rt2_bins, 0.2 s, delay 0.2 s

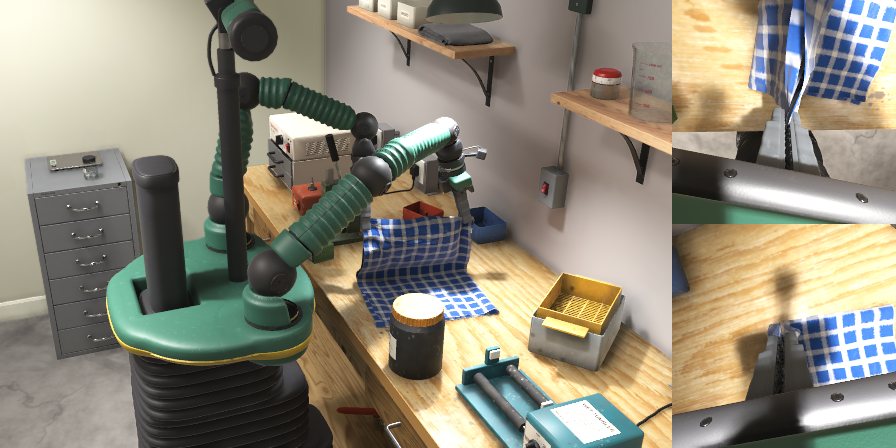R 662 -3 1092, 30 -2 -95, -10 -99 -1, 5. L 388 44 1094, -2 -12 -99, -18 -98 13, 3. Base. Camera -355 -1656 1964, 33 84 -42, 93 -36 0

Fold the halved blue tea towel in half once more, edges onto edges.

0 125 106 106 130 143 125 255 124 106 105 135 127 129 255 128 128 128
